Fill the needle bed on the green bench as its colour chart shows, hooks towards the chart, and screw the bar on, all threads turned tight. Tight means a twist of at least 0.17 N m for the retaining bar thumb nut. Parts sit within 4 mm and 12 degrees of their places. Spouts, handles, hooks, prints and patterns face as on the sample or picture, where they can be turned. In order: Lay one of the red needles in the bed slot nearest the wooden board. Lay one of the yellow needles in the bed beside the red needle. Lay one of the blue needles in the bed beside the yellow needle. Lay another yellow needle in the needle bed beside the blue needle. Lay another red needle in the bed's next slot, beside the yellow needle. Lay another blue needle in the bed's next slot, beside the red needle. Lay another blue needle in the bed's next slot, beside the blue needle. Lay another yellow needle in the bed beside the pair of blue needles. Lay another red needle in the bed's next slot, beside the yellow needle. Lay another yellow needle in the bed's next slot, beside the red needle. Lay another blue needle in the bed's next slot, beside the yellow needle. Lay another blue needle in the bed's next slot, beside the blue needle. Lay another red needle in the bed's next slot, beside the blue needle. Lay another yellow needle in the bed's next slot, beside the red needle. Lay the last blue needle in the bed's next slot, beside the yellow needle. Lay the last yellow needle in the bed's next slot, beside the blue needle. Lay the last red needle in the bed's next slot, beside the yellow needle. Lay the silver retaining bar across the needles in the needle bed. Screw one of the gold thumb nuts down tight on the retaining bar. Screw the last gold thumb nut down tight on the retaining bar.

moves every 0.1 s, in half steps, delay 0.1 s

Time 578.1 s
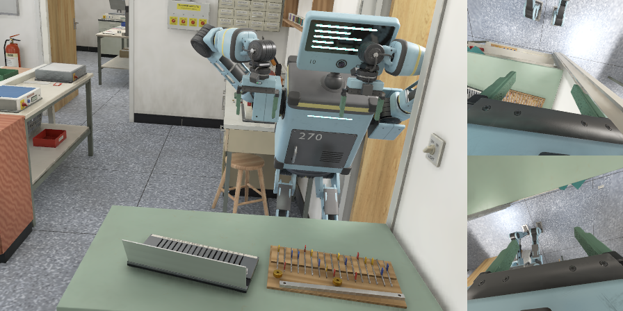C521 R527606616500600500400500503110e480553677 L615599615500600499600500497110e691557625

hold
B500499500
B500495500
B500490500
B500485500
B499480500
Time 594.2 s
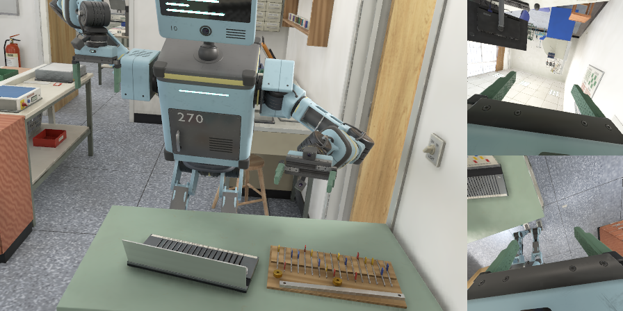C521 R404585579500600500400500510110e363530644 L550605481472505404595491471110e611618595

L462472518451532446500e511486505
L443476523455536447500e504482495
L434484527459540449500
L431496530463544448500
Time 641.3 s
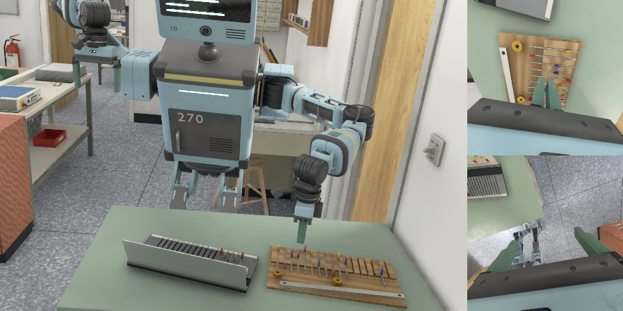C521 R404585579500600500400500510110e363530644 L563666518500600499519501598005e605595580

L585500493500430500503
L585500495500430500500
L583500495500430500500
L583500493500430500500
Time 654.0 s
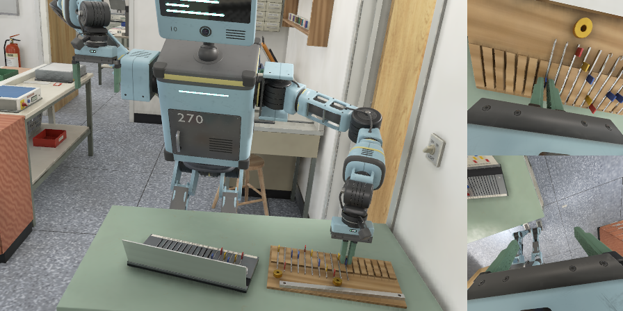C521 R404585579500600500400500510110e363531644 L596683521500600499401500512006e614600592

hold
L500496500
L500484500
L500468500
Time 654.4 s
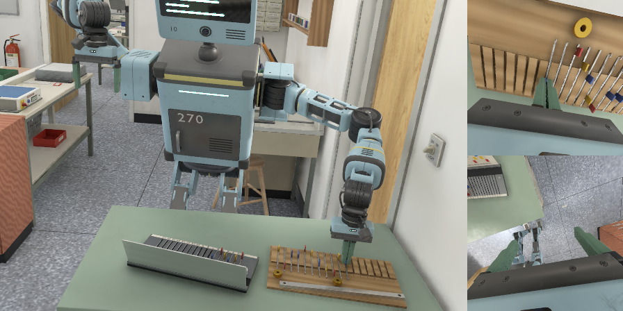C521 R404585579500600500400500510110e363531644 L596682521500600499401500512002e614600592

L498452499
L490444499
L468444497500502500500
L438450497
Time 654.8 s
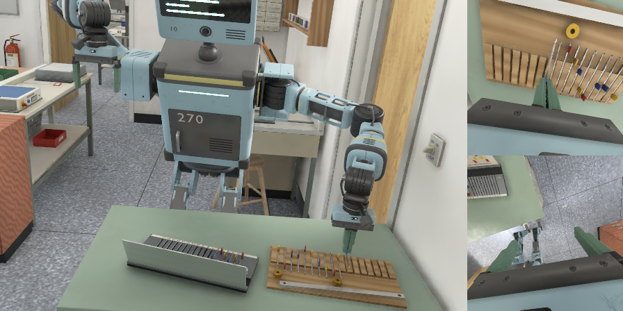C521 R404585579500600500400500510110e363531644 L594672521500600498401501512002e616597594

L406468494500504500500e479488471
L384488492500504500500e467494457
L371500492500504500500e457500448
L371502492500504500500
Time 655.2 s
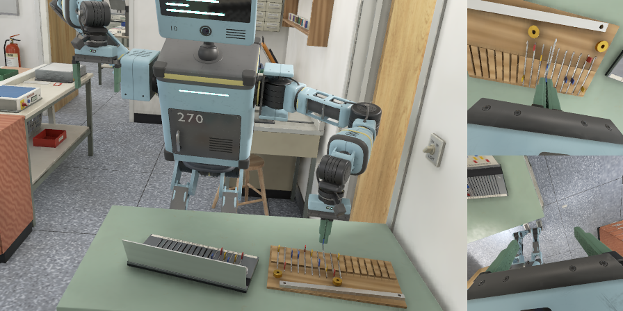C521 R404585579500600500400500510110e363530644 L573666520501600498401501515002e612595588

L371500492499506502500
L373500493
L373500493500504500500
L374500491500506500500e420502446
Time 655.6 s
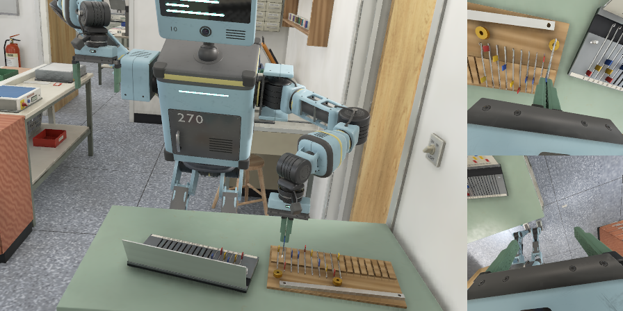C521 R404585579500600500400500510110e363531644 L546666518500600498402500518002e600596576

L371500492e413502448
L373500493499504502500e407504453
L373502493500506500500
L376502491
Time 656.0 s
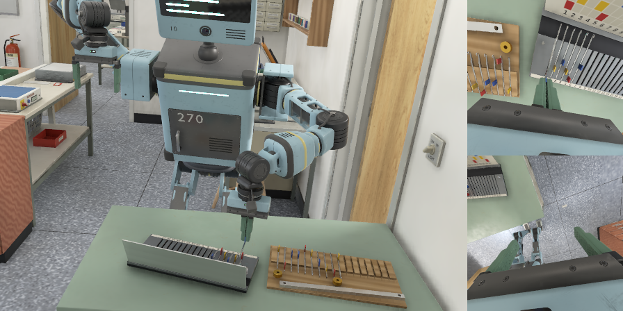C521 R404585579500600500400500510110e363530644 L518666517500600499402500522002e582597565

L391518494500504500500
L414532494
L449540496499502502500
L482538499
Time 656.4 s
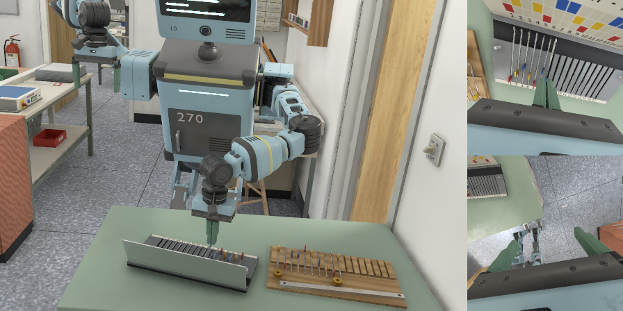C521 R404586579500600500400500510110e363530644 L497671515500600499403500525002e561601559

L498524499
hold
hold
hold
L501506498496500499500
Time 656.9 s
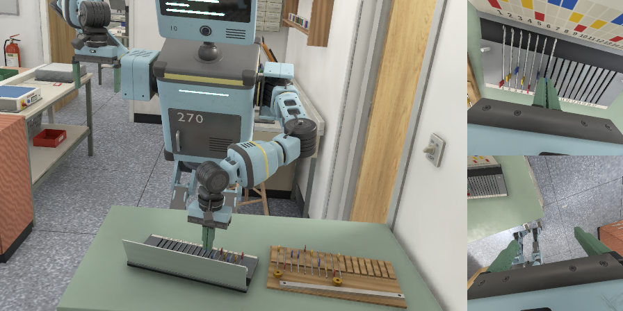C521 R404585579500600500400500510110e363530644 L495675515499600499403500525002e558604559

L499512496494500500500
L499516496493502502500
L499516498495502503500
L500516500496500501500
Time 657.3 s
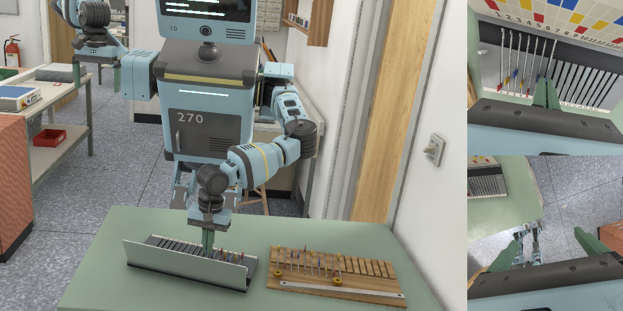C521 R404585579500600500400500510110e363530644 L495678514498600495403500526002e559605559

L500514500
L503510505500500500500
L504506509502500501500
L502506507504500499500
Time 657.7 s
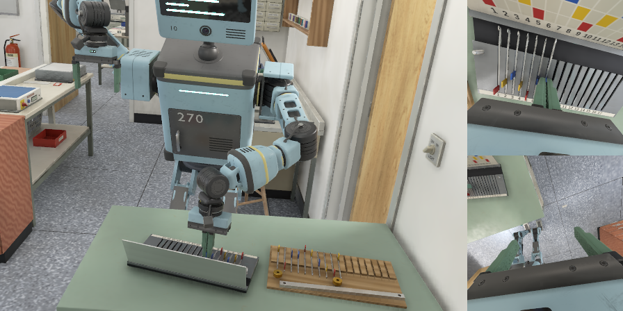C521 R404585579500600500400500510110e363530644 L496680515498600494403500525002e559606560

L501506502507500498500
L499506502507500498500
L499506502506500500500
L499504502504500499500
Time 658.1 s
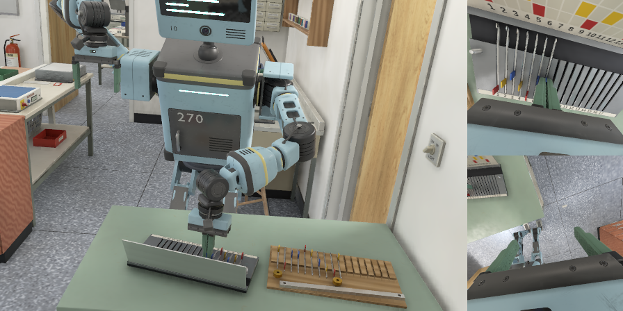C521 R404585579500600500400500510110e363530644 L496681515499600497403500525002e558607560

hold
hold
hold
L499500502500500500510
L499500502500500500506
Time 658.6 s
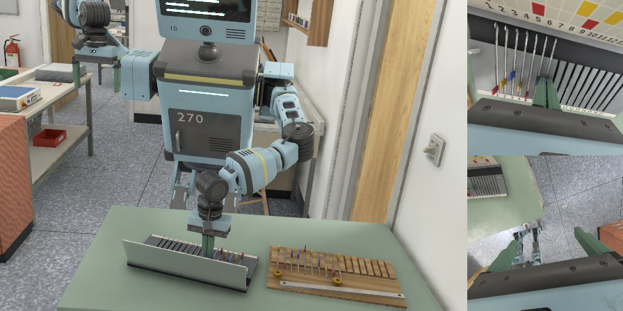C521 R404585579500600500400500510110e363530644 L496682515499600499403500525002e557607560

L501492502
L502476501
L501460498
L502450501
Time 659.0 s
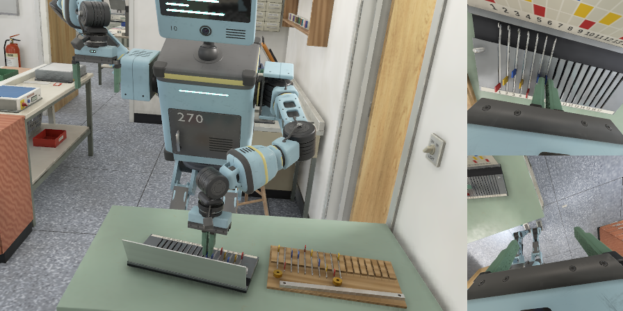C521 R404585579500600500400500510110e363530644 L496679516499600498403500525005e558606560

L516444502
L542444506500498500500
L574458509500496500500
L602480513502496501500e593478523
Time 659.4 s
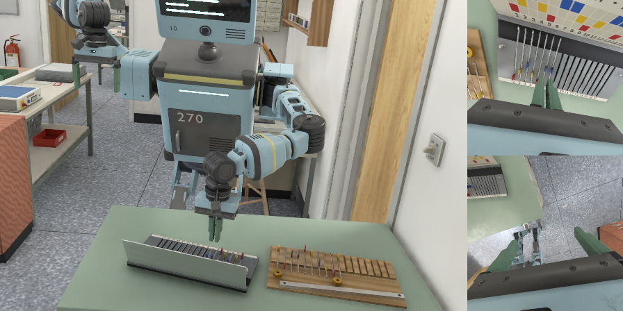C521 R404585579500600500400500510110e363530644 L502667516499600498403500524005e564600559

L618494515502496501500
L624500517500496500500
L624500517501494498500
L624500519
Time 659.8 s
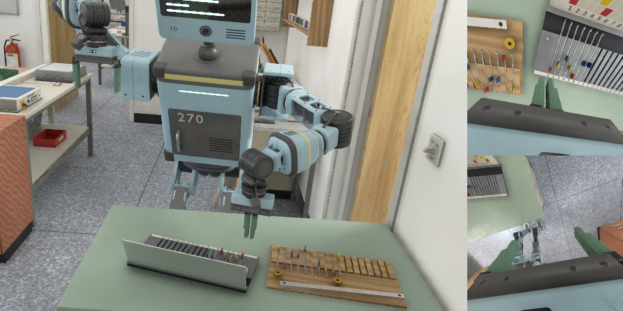C521 R404585579500600500400500510110e363530644 L531666520500600498402500520005e590597569

L624500519502496501500
L624500517500494500500
L624500517500494500504e570488562
L622500516500496500500e563488564
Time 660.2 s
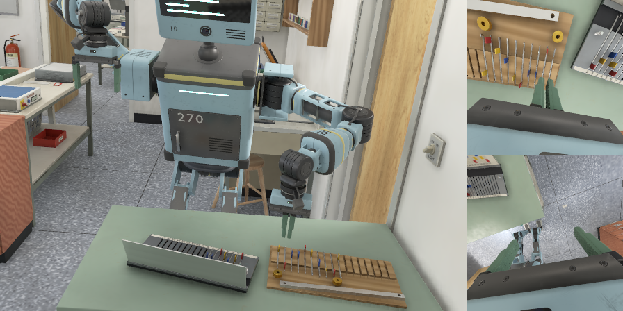C521 R404585579500600500400500510110e363530644 L554666523500600498401500517005e603596579

L622500516500496500500e553492561
L624500517501494498500
L614512516
L594528514500496500500
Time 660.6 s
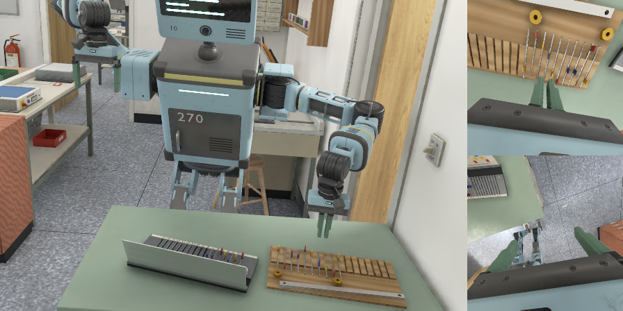C521 R404585579500600500400500510110e363530644 L581666527500600498401500514008e616594593

L562540509
L530542504
L508530500
L501514498
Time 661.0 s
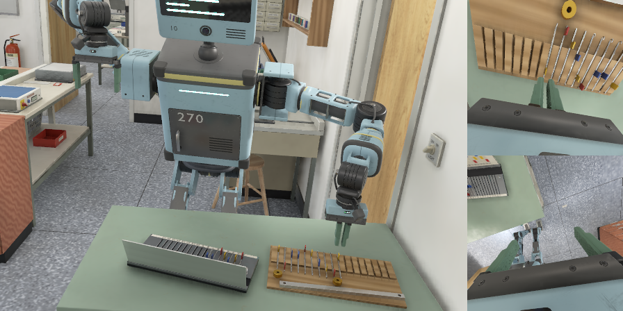C521 R404585579500600500400500510110e363530644 L592674529500600498401500512008e619596599

hold
hold
hold
L499508496
L498518491
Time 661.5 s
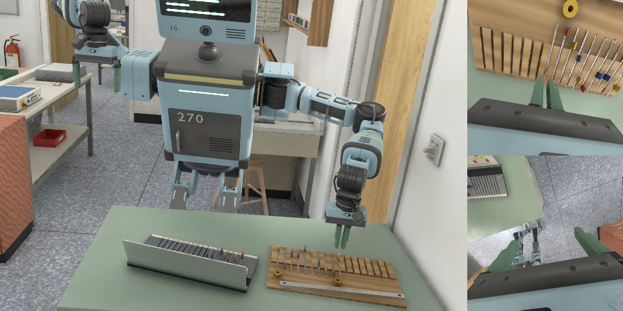C521 R404585579500600500400500510110e363530644 L592675528500600498401500512008e619597598

L498526491
L500528494
L501528498
L501522498
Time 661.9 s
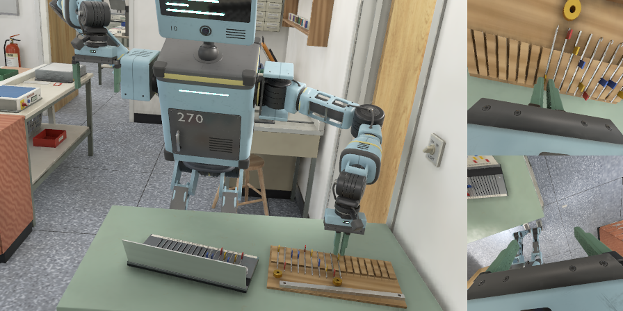C521 R404585579500600500400500510110e363530644 L592680527500600498401500513008e617598596

L500512500
L500504500501500498492
hold
hold
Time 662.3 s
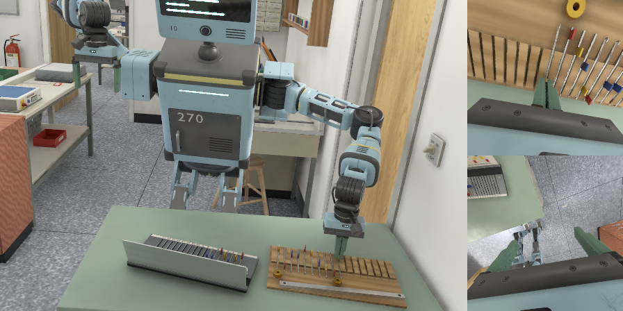C521 R404585579500600500400500510110e363530644 L592683527501600498401501513002e617600595

hold
L500498500
L500484500
L500468500
L498454499
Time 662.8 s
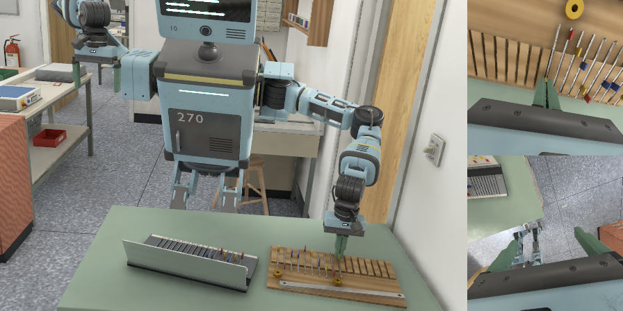C521 R404585579500600500400500510110e363530644 L592679527501600498401501512002e617599596

L492446500
L470442497499502502500e501476496
L441448496
L408468494500504500500
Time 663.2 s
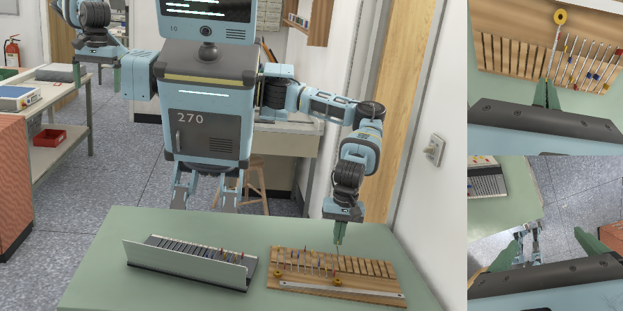C521 R404586579500600500400500510110e363530644 L587669527500600498401500513002e618595597

L384488492500504500500
L375500493500504500500
L374500491500504500500
L373500493500506500500e436502434
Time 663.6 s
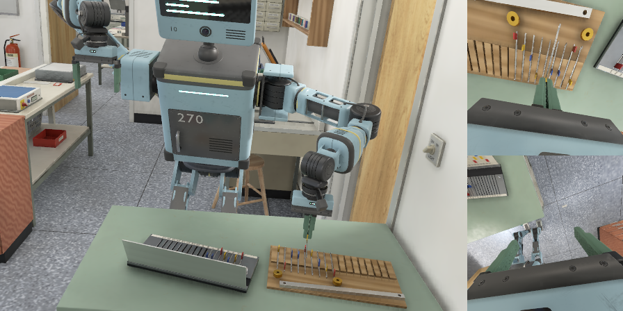C521 R404585579500600500400500510110e363531644 L563666525500600498401501516002e611595587

L373500493502506501500
L374500491499504502500
L376502491499504502500
L375500493500506500500
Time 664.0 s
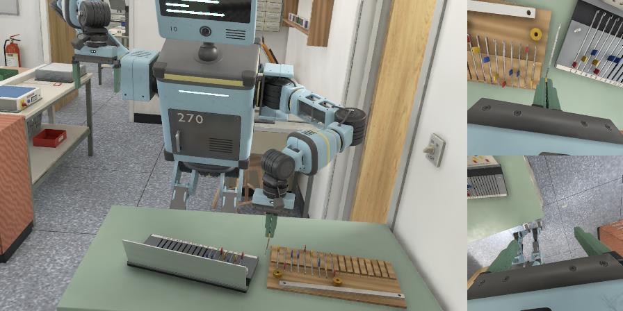C521 R404585579500600500400500510110e363530644 L535666523500600498402500520002e597596574

L375498493500506500500e404502450
L373500493
L377502492499504502500
L393518494
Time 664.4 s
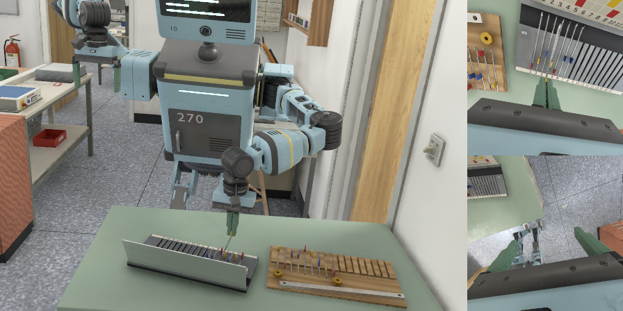C521 R404585579500600500400500510110e363530644 L508666522500600499403500523002e577598563

L416532495500504500500
L451542496
L482538499
L498524499
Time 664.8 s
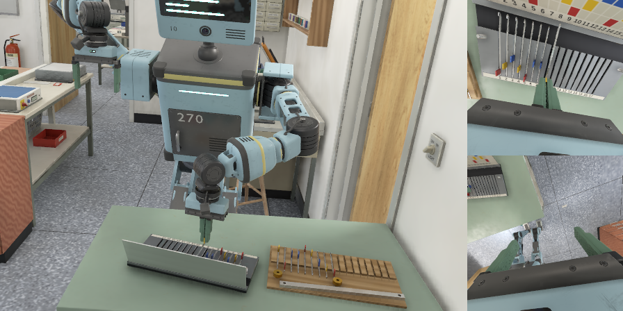C521 R404586579500600500400500510110e363530644 L493674521500600499403500525002e559603559

hold
hold
hold
L501508498498500501500
L501514496493500502500
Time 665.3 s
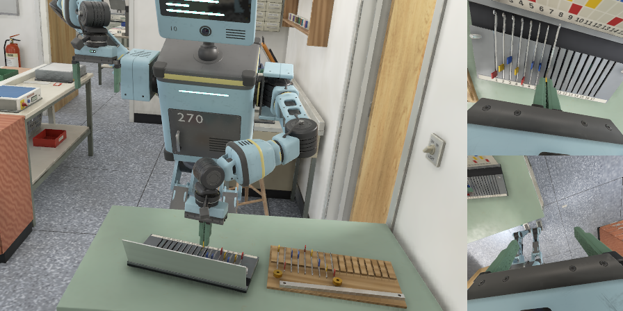C521 R404585579500600500400500510110e363530644 L493675521499600499403500525002e559604559

L501518498493500502500
L499518498493500502500
L500518500
L500514500
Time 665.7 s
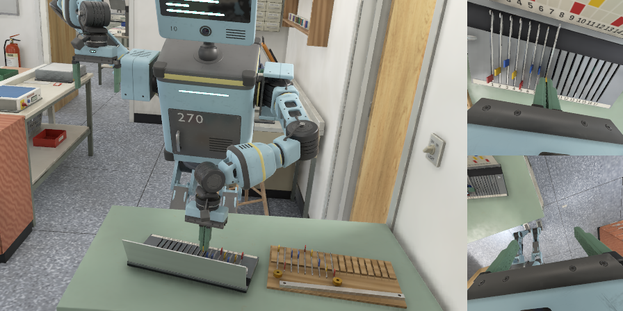C521 R404585579500600500400500510110e363530644 L493679520498600494403500525002e560606560

L501510504
L502508509
L502506507502500499500
L501504502507500498500
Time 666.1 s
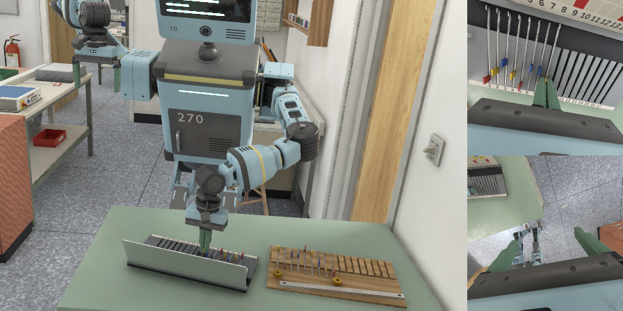C521 R404585579500600500400500510110e363530644 L493681521498600494403500525002e560607560

L499504502509500498500
L499504502
L499502502502500499500
hold
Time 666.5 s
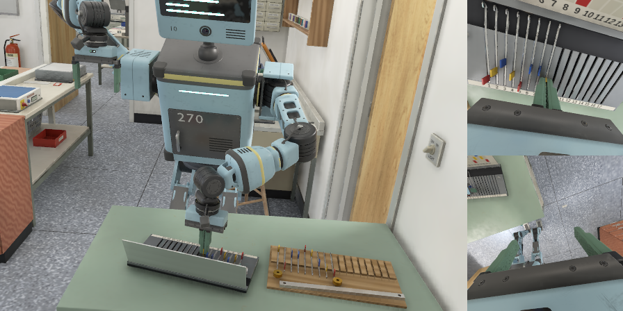C521 R404585579500600500400500510110e363530644 L493682521499600498403500525002e558607560

hold
L499502502500500500510
L499502502500500500506
L500498500
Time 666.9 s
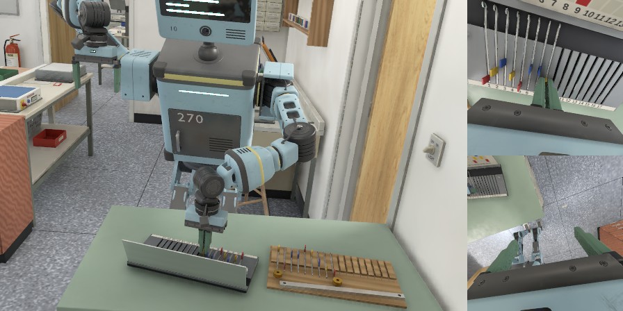C521 R404585579500600500400500510110e363530644 L493682521500600499403500525011e558607560

L501484498
L501470498
L502456501
L506448500
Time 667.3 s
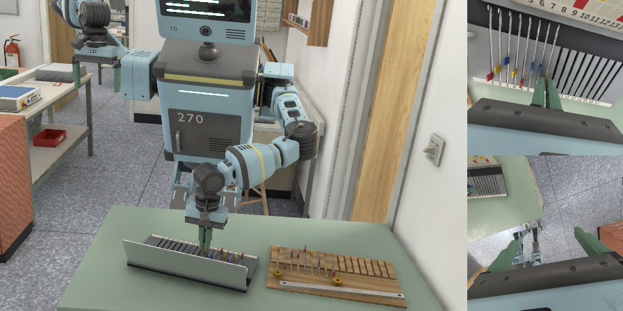C521 R404585579500600500400500510110e363530644 L493678521500600499403500525005e559606560

L524444495
L548448491502498501500e543464502
L581464488502496501500
L606486487500496500500
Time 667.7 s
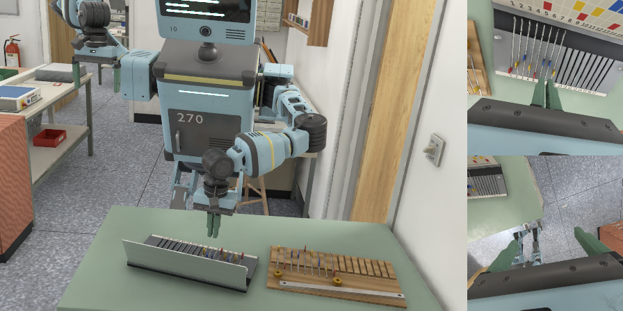C521 R404586579500600500400500510110e363530644 L501666520499600499403500524005e565599559

L617498484500496500500
L620500482500496500500
L620500482501494498500
L620500482501494498500
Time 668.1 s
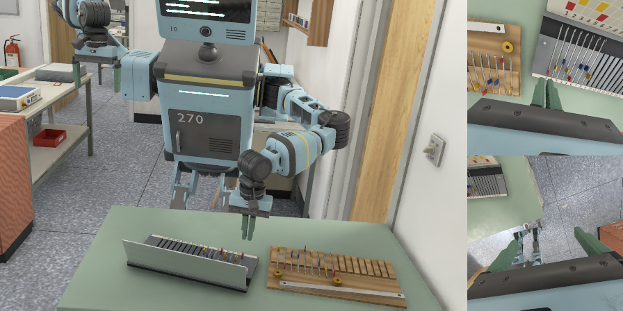C521 R404585579500600500400500510110e363531644 L526666517499600498402500521005e583597565

L620500482500496500500
L620500482500496500504e556490537
L620500482500494500500
L620500482498494499500
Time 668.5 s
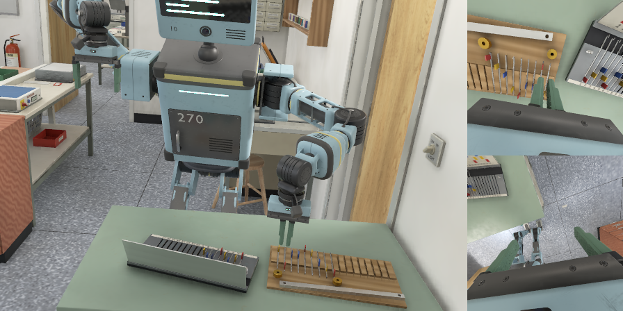C521 R404585579500600500400500510110e363531644 L552666513500600498402500517008e596596573

L619502484499496498500
L615502483501496498500
L598520484500496500500
L574538490500496500500
